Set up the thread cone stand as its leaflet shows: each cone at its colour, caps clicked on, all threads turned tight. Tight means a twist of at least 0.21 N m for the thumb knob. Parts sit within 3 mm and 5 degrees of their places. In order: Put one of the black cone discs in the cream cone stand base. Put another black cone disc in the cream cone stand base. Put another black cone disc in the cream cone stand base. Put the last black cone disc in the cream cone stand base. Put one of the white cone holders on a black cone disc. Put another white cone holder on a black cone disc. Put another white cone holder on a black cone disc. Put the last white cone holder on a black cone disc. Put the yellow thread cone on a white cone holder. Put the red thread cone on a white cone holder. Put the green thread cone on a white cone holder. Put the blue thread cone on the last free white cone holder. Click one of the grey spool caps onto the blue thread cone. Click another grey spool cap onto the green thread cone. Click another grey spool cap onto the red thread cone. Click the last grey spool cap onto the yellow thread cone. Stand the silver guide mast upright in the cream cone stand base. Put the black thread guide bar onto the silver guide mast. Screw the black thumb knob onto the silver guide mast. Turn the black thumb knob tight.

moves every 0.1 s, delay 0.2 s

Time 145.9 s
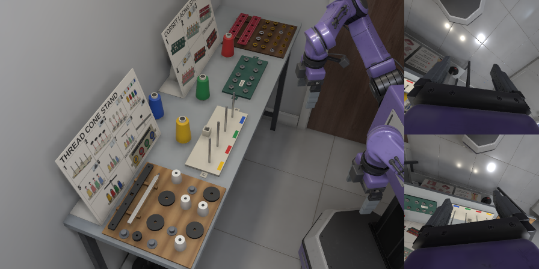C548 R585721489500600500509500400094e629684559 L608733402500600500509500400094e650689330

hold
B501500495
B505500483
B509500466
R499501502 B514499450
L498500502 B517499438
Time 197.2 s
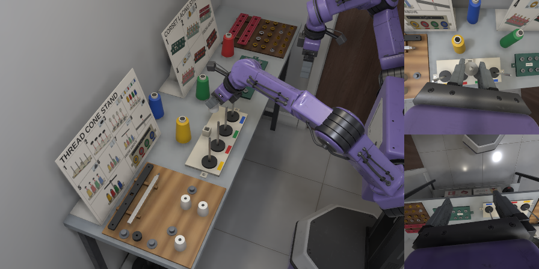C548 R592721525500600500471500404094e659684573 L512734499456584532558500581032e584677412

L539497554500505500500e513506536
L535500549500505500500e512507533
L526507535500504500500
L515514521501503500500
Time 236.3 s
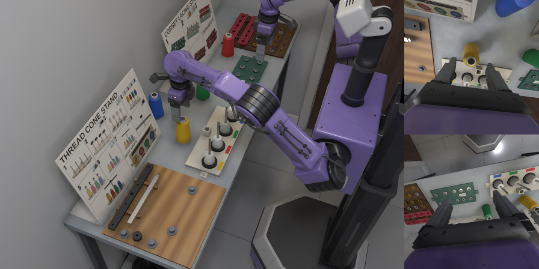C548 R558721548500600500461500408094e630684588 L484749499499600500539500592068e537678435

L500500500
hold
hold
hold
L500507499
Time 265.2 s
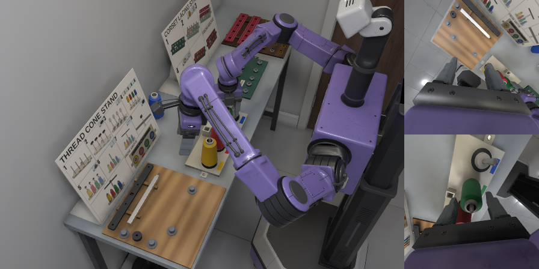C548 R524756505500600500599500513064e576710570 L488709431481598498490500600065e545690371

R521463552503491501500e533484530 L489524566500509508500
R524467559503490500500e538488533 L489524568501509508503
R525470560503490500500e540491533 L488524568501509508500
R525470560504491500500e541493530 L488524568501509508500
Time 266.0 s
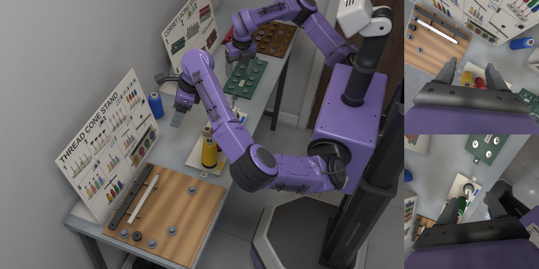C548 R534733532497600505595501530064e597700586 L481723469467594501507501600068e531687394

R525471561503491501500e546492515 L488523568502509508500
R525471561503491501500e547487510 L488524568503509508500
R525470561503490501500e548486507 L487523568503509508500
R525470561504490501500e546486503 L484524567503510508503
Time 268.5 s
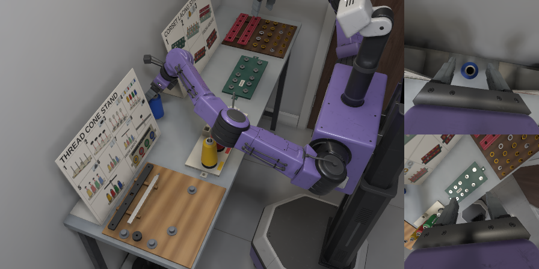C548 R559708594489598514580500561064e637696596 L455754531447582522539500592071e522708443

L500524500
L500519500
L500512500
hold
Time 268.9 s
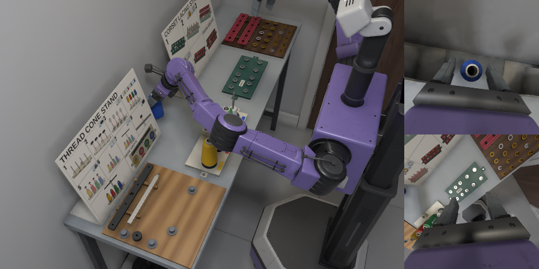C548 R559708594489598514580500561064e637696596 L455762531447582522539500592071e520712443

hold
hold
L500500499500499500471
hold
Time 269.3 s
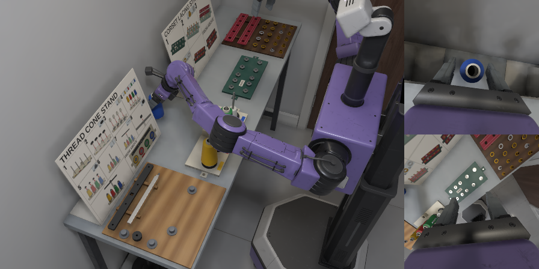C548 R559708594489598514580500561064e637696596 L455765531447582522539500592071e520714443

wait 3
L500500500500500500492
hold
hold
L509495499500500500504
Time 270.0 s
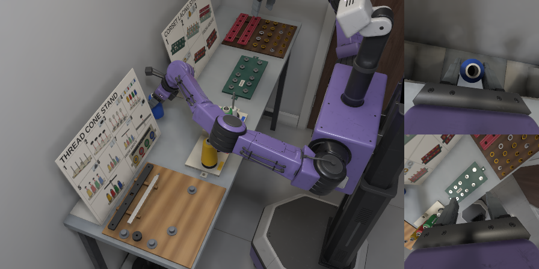C548 R559708594489598514580500561064e637696596 L455765531447582522538500592049e520714443

L519489499
L532480497
L543472496
L553467495
L559464495
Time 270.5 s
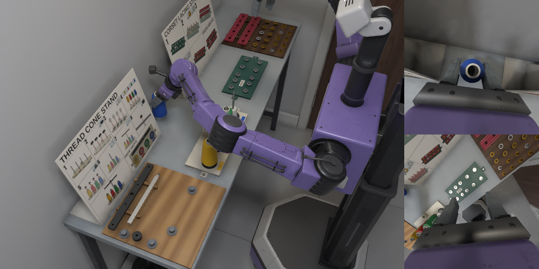C548 R559708594490598514580500561064e637696596 L458764530447582522538500592049e520711440

L562463495
L563463495
L563463494499500499500
L563463494
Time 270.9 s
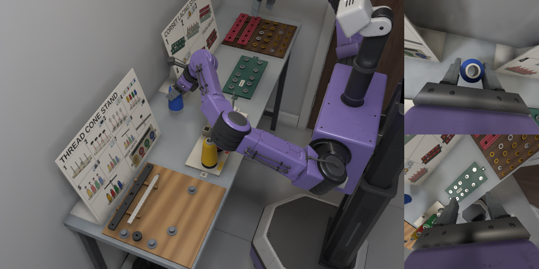C548 R559708594490598514580500561064e637696596 L477752529446581522538500592049e521700434

L563462494
L564462494
L564462495
L563463495
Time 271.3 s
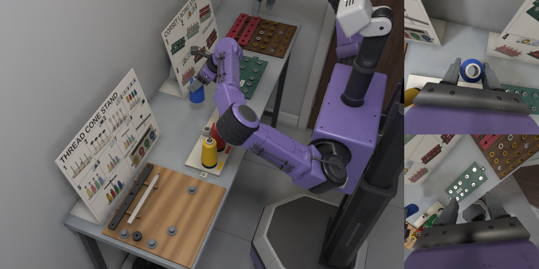C548 R559708594490598514580500561064e637696596 L497740527447582522538500592049e526691431

L560465495
L555470495
L542486496
L527501498
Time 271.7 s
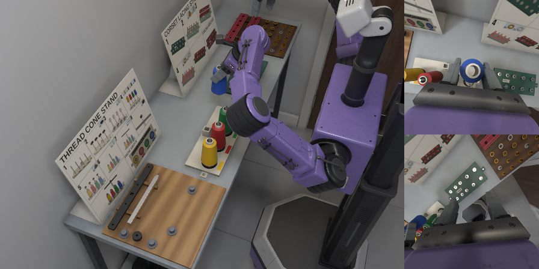C548 R559708594490598514580500561064e637696596 L517728526447582522538500592049e532682431

L513508499
L505506500
hold
hold
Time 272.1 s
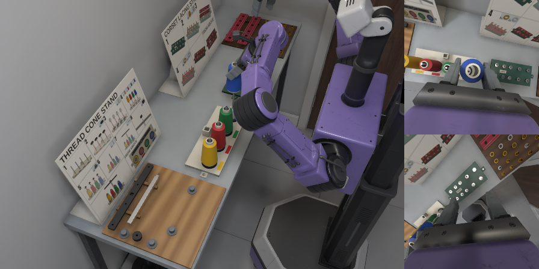C548 R559708594489598514580500561064e637696596 L528725525447582522538500592049e535679432

hold
hold
L500500500
hold
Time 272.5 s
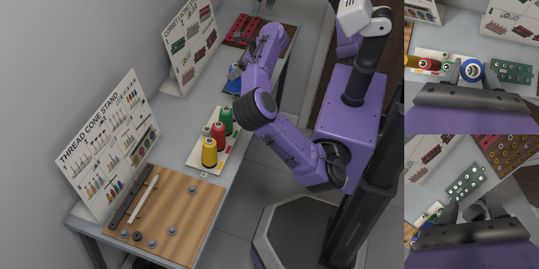C548 R559708594489598514580500561064e637696596 L528726525447582522538500592049e535679432

hold
L500506500
L500514500501500501500
L500526500
L500536499
L500547499
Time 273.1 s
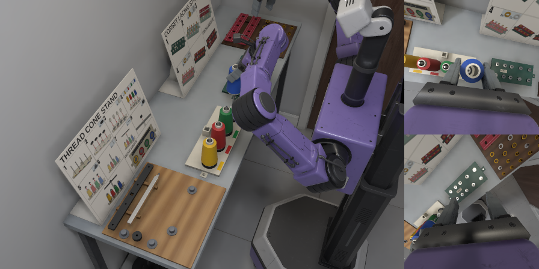C548 R559708594489598514580500561064e637696596 L528729525447582522538500592049e535679432

L500554499
L500553500
L501549500
L501538500
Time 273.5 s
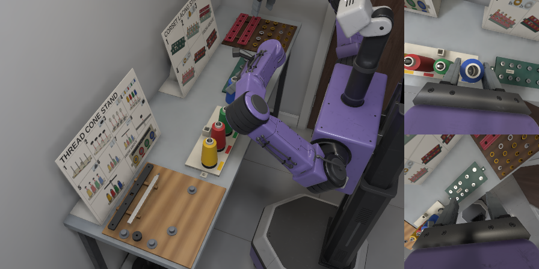C548 R559708594489598514580500561064e637696596 L528744525446581522538500593049e531684434

L501529500
L500522499
L500518499
L500512499
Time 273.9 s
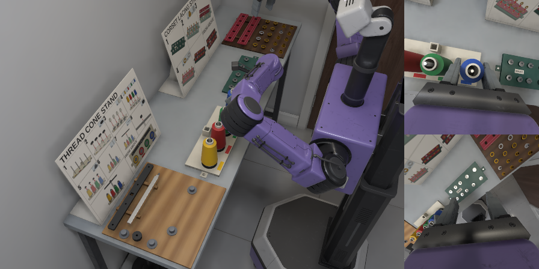C548 R559708594489598514580500561064e637696596 L528756525446581522538500592049e528689437

hold
hold
L501500500
hold
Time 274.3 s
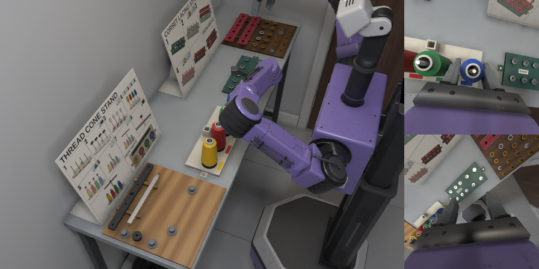C548 R559708594489598514580500561064e637696596 L528760525446581522538500592049e527691438

hold
L500500500500500500515
hold
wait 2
L500500500
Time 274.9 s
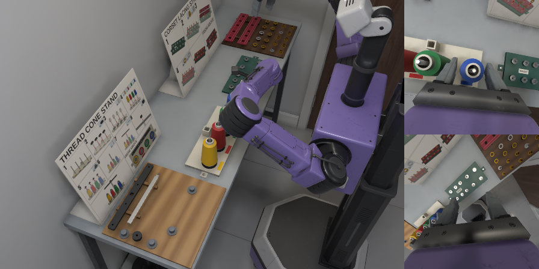C548 R559708594489598514580500561064e637696596 L529760525446581522538500592064e527691438

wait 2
L500491500
L500480500
L500465500500500499500
L500454498499500498500
L496447489498500495500
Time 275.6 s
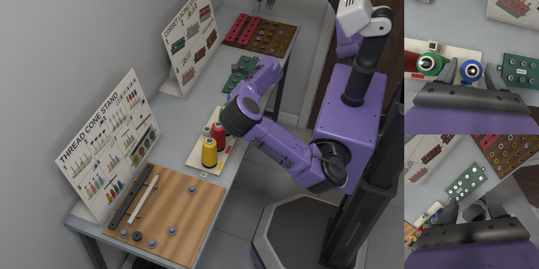C548 R559708594489598514580500561064e637696596 L528757525446581522538500592064e528690438

L492448477496500492495
L485462462496500490500
L479479449496500489496
L474495440496500490500
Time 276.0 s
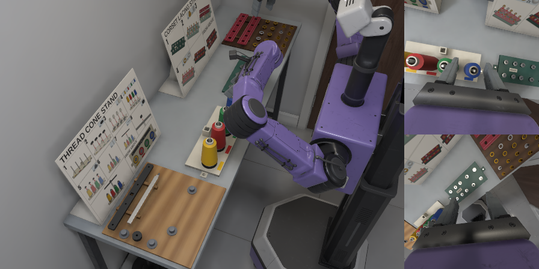C548 R559708594489598514580500561064e637696596 L527741521451585520538500592059e529685431

L472503437495500490497
L472507436495500491500
L473508436495500490496
L473508436496500491500
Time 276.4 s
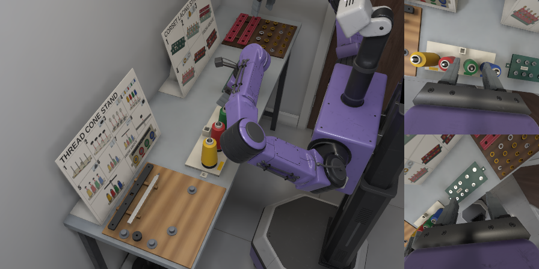C548 R559708594489598514580500561064e637696596 L519738502461591517539499592053e527687413

L473508435496500490497
L473508435495500491500
L473509435495500490496
L472508436495499491500
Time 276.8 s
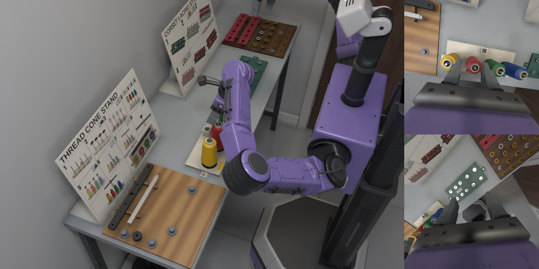C548 R559708594489598514580500561064e637696596 L511740484469594514539499592046e528693393

L472509436495499491496
L473511436495500490500
L474516437495500490496
L477528443495500489500
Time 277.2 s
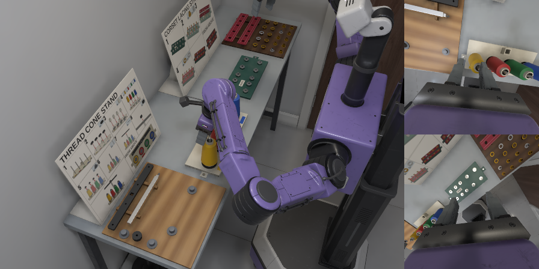C548 R559708594489598514580500561064e637696596 L502742464479597509539499592038e533699378

L481540452494500489497
L487550465494500489500
L493553478495500491500
L497546489496500494500
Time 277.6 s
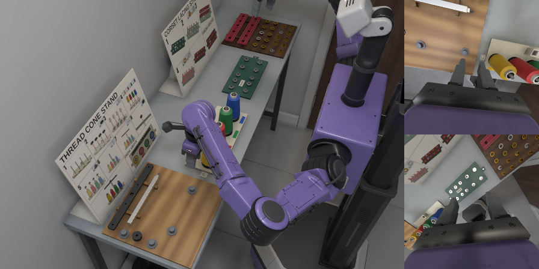C548 R559708594489598514580500561064e637696596 L494751444493600504539499592031e537707368

L499536495
L500522498
L500511499500500500500
hold
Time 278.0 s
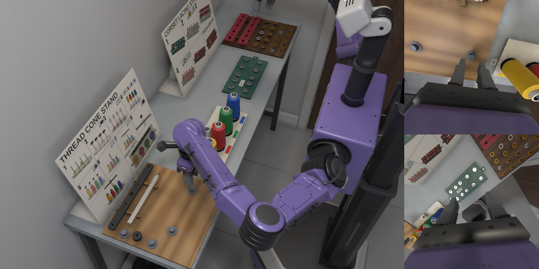C548 R559708594489598514580500561064e637696596 L493766440500600500539500592031e536711368

hold
hold
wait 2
L501508500
L501516501500499500500
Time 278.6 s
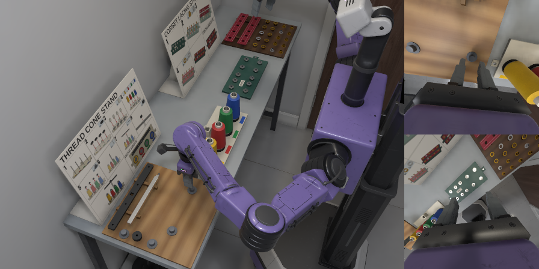C548 R559708594489598514580500561064e637696596 L493767439500600500539500592031e536712367

L502525501
L501529500
L501527500
L501522500
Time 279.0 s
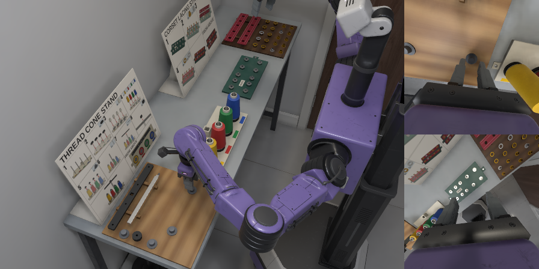C548 R559708594489598514580500561064e637696596 L493771440500600500538500592031e536713367

L501514500
hold
L500502500
hold
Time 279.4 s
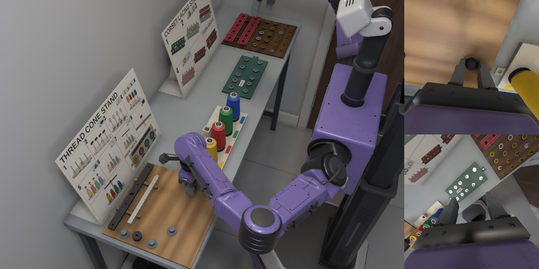C548 R559708594489598514580500561064e637696596 L493780440500600500538500592031e535715367

L500500500500500500479
hold
hold
hold
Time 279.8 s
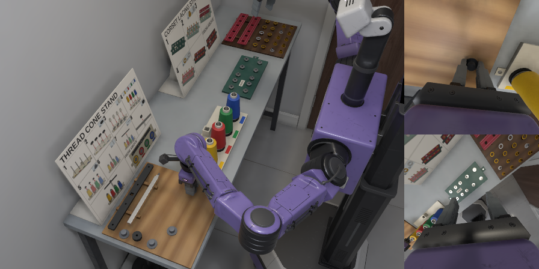C548 R559708594489598514580500561064e637696596 L493780440500600500538500592017e535715367

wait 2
L500490500500500500504
L500478500
L500461500
L501449501
L503439506
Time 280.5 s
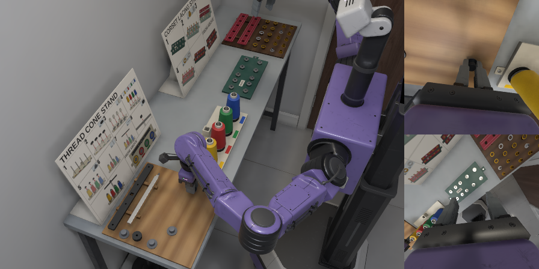C548 R559708594490598514580500561064e637696596 L493777440500600500538500592017e536714367

L506435512
L511438524
L517444536e490472525
L522456548
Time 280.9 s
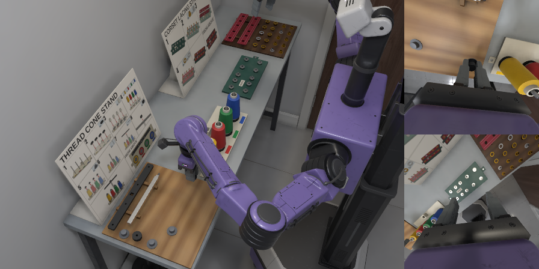C548 R559708594490598514580500561064e637696596 L494759441499600500538500592017e536709368

L526468556
L528479562
L529486565
L530489566
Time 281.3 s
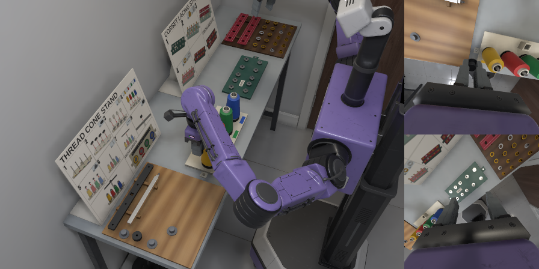C548 R559708594489598514580500561064e637696596 L500743454500600500538501592017e533699378

L530491566
L530491566
L530491566
L530491566
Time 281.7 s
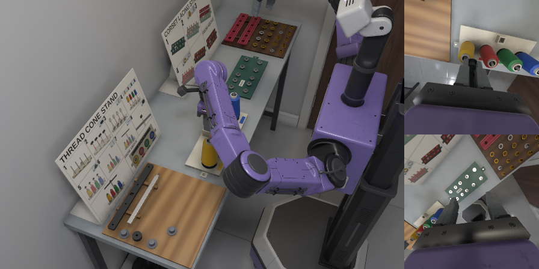C548 R559708594490598514580500561064e637696596 L509739475500600499538501592017e527692394

L530490567
L530491567
L530491566
L529493563
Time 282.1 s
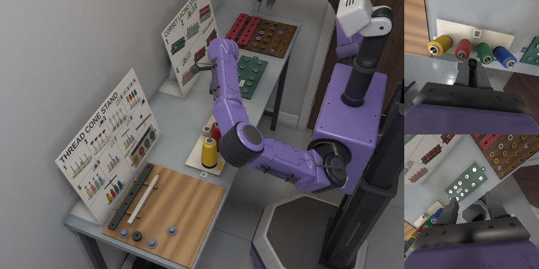C548 R559708594489598514580500561064e637696596 L519736497500600499538501592017e526688414

L526496556
L518505541
L511513525
L504514512
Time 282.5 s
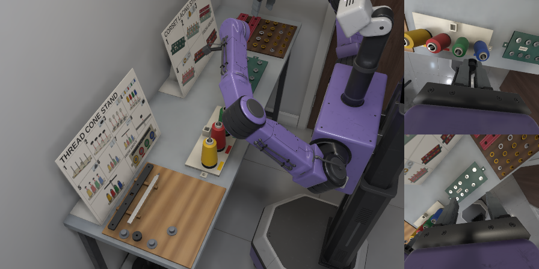C548 R559708594489598514580500561064e637696596 L527733515500600499538501592017e529686434

hold
hold
hold
hold
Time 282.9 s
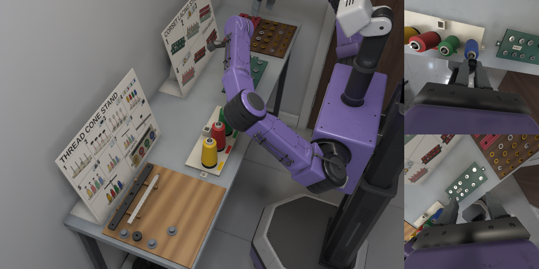C548 R559708594490598514580500561064e637696596 L531737524500600500538500592017e530688440

hold
hold
hold
L500508499
L500516498
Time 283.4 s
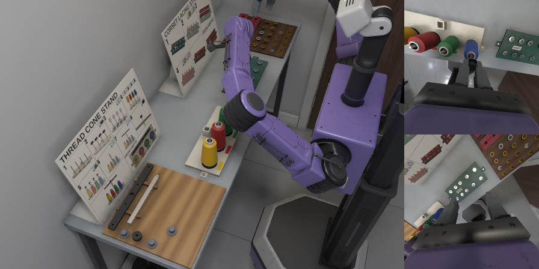C548 R559708594489598514580500561064e637696596 L531737524500600500538500592017e530688440

L500523498
L500524498
L500522499
L500518500
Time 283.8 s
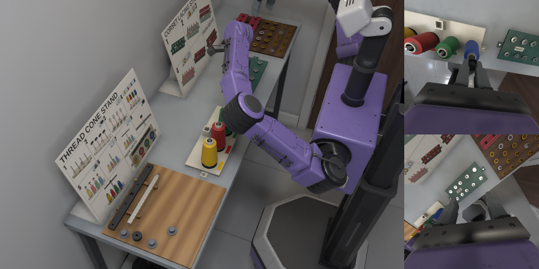C548 R559708594489598514580500561064e637696596 L531742523500600500538500592017e529690440

L500515500
L500513500
L500512500
L500510500
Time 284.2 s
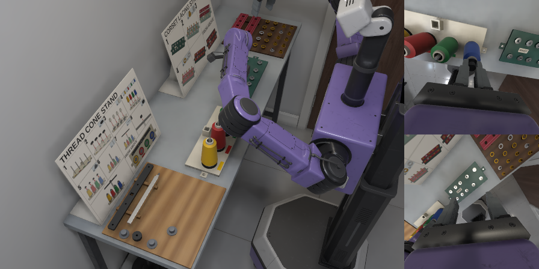C548 R559708594489598514580500561064e637696596 L531748523500600500538500592017e527693439

L500508500
hold
hold
hold
L499503499
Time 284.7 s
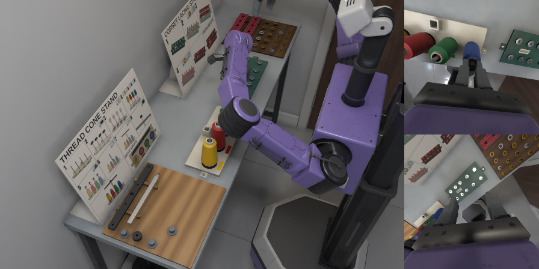C548 R560708594489598514580500561064e637696596 L531749523500600500538500592017e526694439

L499499499
L499498499
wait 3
L499498499500500500511
hold
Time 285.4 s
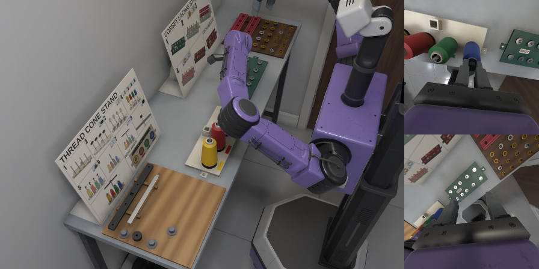C548 R559708594489598514580500561064e637696596 L531749523500600500538500592017e526694439

hold
hold
hold
hold
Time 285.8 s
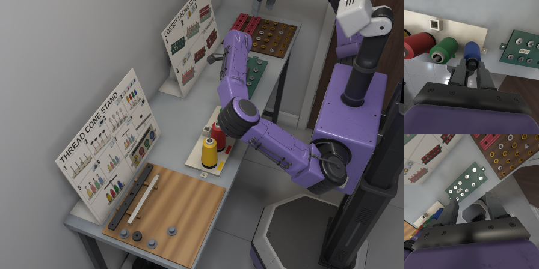C548 R559708594489598514580500561064e637696596 L531749523500600500538500592028e526693439

L499491498
L495483495
L485480483
L475485470
